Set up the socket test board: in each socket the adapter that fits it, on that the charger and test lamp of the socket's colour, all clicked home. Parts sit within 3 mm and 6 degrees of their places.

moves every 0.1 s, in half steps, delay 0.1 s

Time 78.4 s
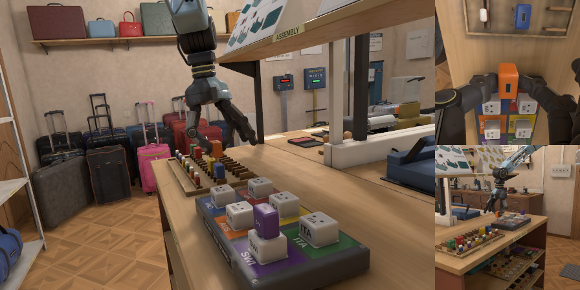C513 R492539426506600502595494530018t500478674i530596676m500519677r470597675e459402336

R520498392e466484425
R519502391e463486426
R521500390e463488430
R522500388e461490431
R522498393e461492436
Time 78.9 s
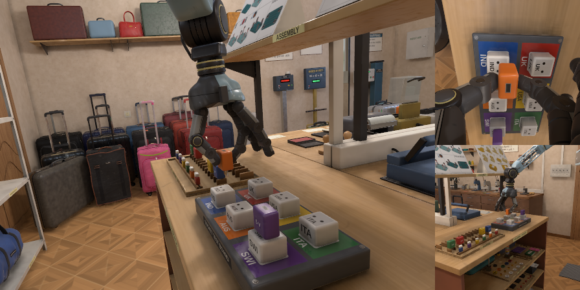C513 R497539395506600502595494530018t500478674i530595677m500519677r470595677e448398313

R519502400
R517508412
R512516441
R505520471
R501514494498498499500
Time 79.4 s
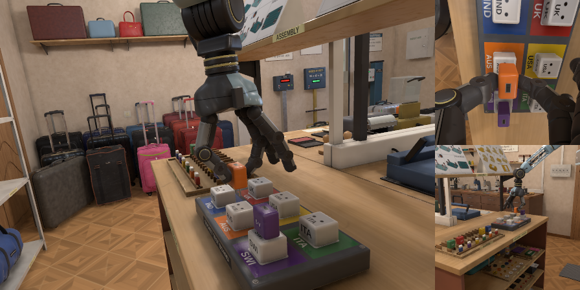C513 R501541374506600502595494530018t500478674i530595677m500519677r470595677e442398303

hold
hold
hold
R500504500
R500508500500502500500
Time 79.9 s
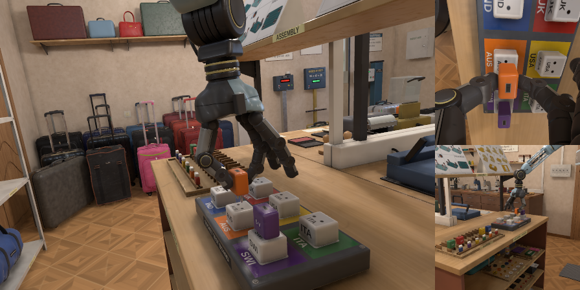C513 R501543373506600501595494531018t500478674i530595677m500519677r470595677e442399304

R500512500
R500516500
R500520500
R499522502
R499520502
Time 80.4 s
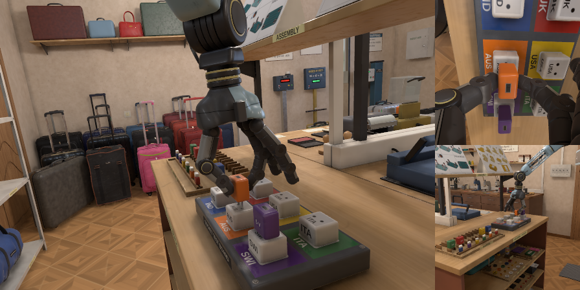C513 R502547373506600501595494530018t500478674i530595677m500519677r470595677e443402304

R500520500e501524498
R501522498e498526495
R501524498e502520501
R500532500
R500530500
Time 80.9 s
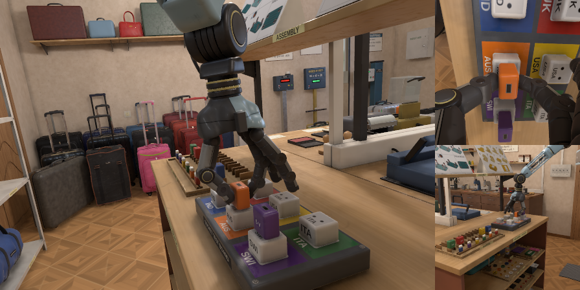C513 R501550373506600501595494530018t500478674i530595677m500520676r470595677e443405304

R500532500
R502528501
R502518501
R500506500
R500500500
